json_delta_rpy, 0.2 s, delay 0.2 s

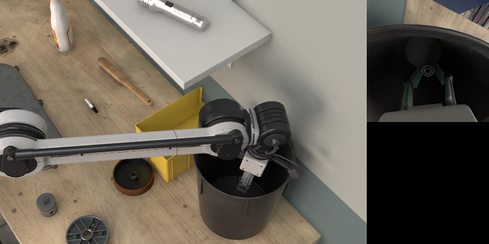R 765 -415 1080, -6 10 -99, -86 -50 0, 32. Camera 239 -845 2210, 36 47 -80, 80 -61 1

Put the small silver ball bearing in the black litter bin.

{"arm": {"position": {"x": 5.1, "y": 4.0, "z": -28.2}, "grip": 0.00}}
